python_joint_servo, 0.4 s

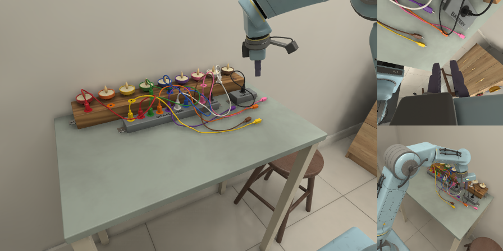R joints -3 28 -10 85 -34 77 -70, 598 -89 952, 2 -27 -96, 74 -65 20, 18. Torso joints 373. Base. Camera 91 419 1244, 71 -38 -60, -45 -89 2
arm.servo_j([-0.047, 0.486, -0.173, 1.485, -0.588, 1.341, -1.230])
arm.gripper.move(0.018)
torso.move(0.373)
base.move(0.000, 0.000, 0.000)

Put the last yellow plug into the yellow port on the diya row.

arm.servo_j([-0.217, 0.455, -0.186, 1.707, -0.868, 1.298, -1.261])
